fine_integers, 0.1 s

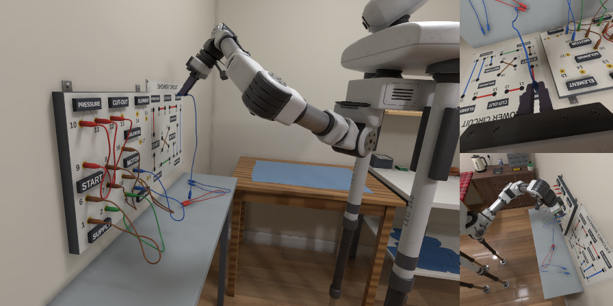R 787 -141 1233, 58 -7 -81, 13 99 1, 11. Base. Camera 615 773 1247, 0 -97 -24, -100 -1 6
78706,-14058,123252,1654,25174,-440,1058,0,0,0

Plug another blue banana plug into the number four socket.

78918,-11083,118154,1654,25201,-433,33,-14,2,2
